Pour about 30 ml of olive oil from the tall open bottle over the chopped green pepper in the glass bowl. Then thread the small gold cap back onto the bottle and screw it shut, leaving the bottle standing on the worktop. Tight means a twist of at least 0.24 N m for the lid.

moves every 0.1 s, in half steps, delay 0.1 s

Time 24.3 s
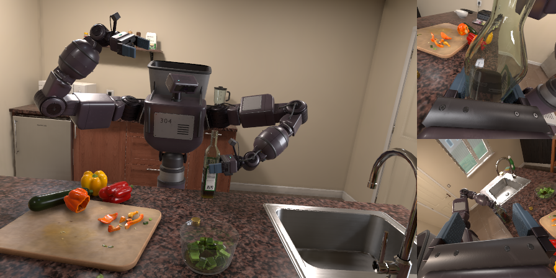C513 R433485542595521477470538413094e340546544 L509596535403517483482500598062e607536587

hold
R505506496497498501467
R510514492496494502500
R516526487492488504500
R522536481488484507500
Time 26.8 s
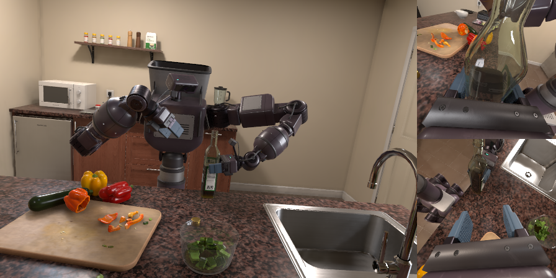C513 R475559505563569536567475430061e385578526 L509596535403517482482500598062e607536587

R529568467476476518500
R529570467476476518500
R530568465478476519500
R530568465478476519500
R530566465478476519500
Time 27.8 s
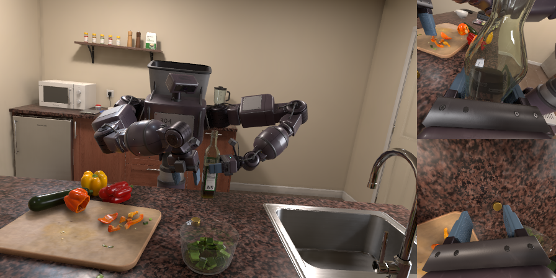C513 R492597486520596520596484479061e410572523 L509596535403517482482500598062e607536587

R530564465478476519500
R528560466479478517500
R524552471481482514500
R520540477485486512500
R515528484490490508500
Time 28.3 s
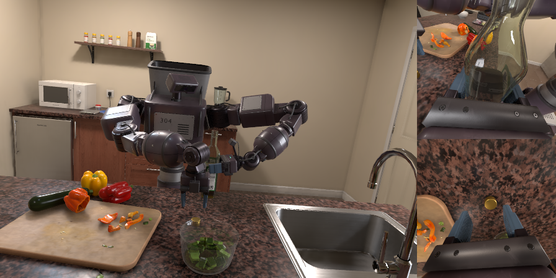C513 R499612478503600504600497500061e425570526 L509596535403517483482500598062e607536587

R509518489492494504500
hold
hold
R500500500
hold
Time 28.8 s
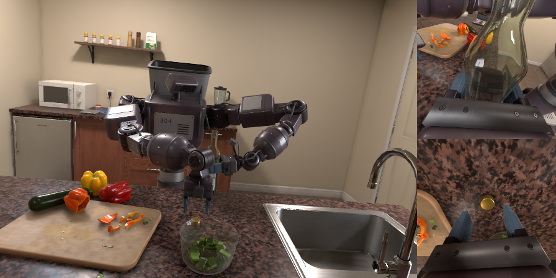C513 R501615476500600499600500504061e430570527 L509596535403517483482500598062e607536587

hold
R502506501
R502514501
R502524501
R502530501
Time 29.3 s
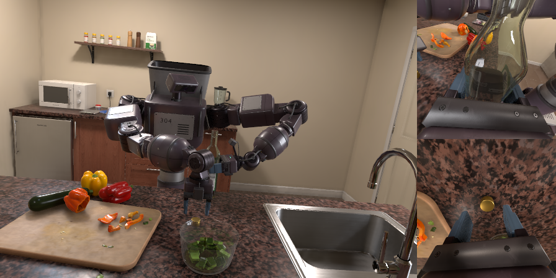C513 R501618476500600499600500504061e430571527 L509596535403517483482500598062e607536587

R502536501
R502538501
R500530500
R500520500
R500514500
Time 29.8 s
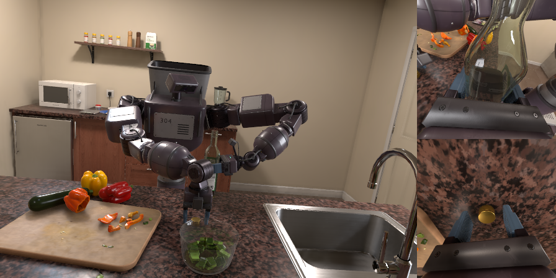C513 R501626476500600499600500504061e432575528 L509596535403517483482500598062e607536587

R502510501
hold
hold
R500500500500498500460
R500500500500498500460
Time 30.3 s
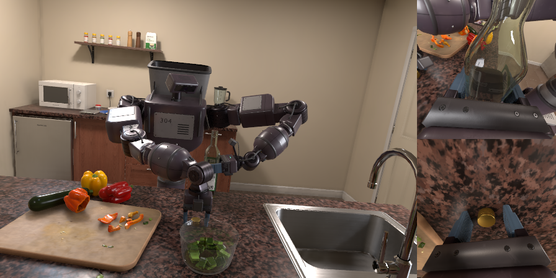C513 R501628476500600499600500504061e432575529 L509596535403517483482500598062e607536587

R500500500500500500460
hold
hold
R498500499500500500460
R501500498500500500466
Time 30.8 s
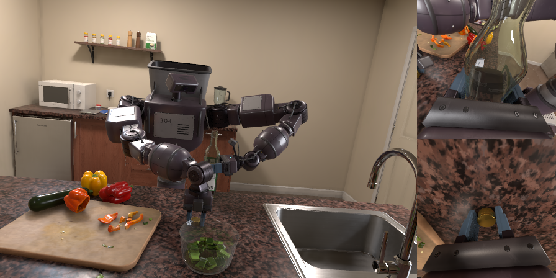C513 R501628476500600499600500505032e432575529 L509596535403517483482500598062e607536587

hold
R502500501
hold
hold
R500500500
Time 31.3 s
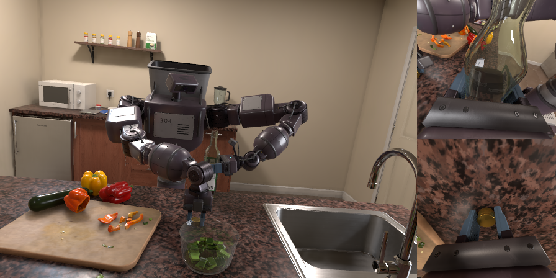C513 R501628476500600499600500505032e432575529 L509596535403517483482500598062e607536587

hold
hold
hold
R500490500500498500500
R500478500500496500500
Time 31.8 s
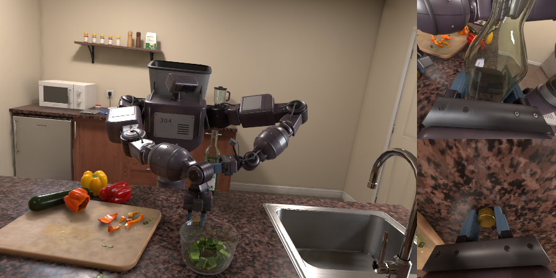C513 R501628476500600499600500505032e432575529 L509596535403517483482500598062e607536587

R502460504500492500500
R503444509500488500500
R506424516500480500500e485472490
R510412525502474501500
R513406535502470501500
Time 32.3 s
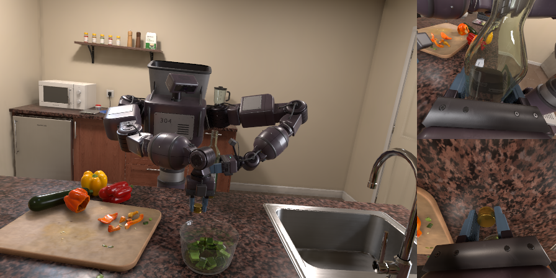C513 R502613479500600499598500518032e429570527 L509596535403517483482500598062e607536587

R514404540500468500500
R515406543500466500500
R515406543502466501500
R517404543502466501500
R516404542500466500500e500424500
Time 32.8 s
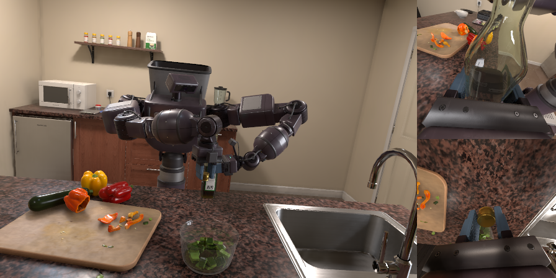C513 R506587490500600499588500547032e427558525 L509596535403517483482500598062e607536587

R516406544501466498500e499414502
R516408549501466498500e501416506
R520414554500466500500e508426510
R521416559500466500500e510426514
R523424563502466501500e512430518
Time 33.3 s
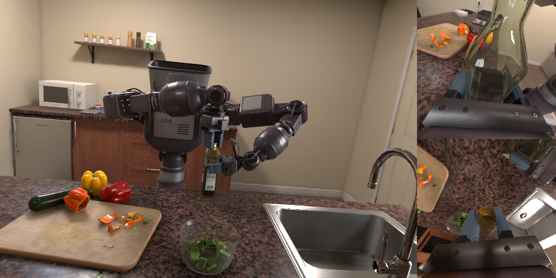C513 R510563504500600499569500572032e428538526 L509596535403517483482500598062e607536587

R524434566502468501500
R523452563500472500500
R521468562500476500500
R521490559500482500500
R521506555500486500500
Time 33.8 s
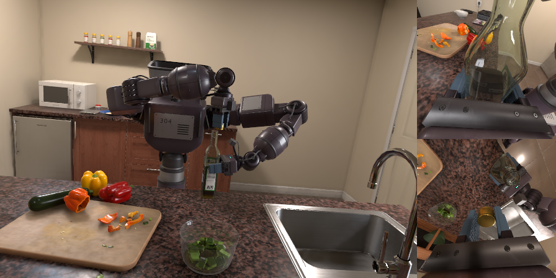C513 R515549521500600499548501588032e431525530 L509596535403517483482500598062e607536587

R518514548500488500500
R514512540500492500500
R510510528501494498500
R508506517
R503504507502498501500
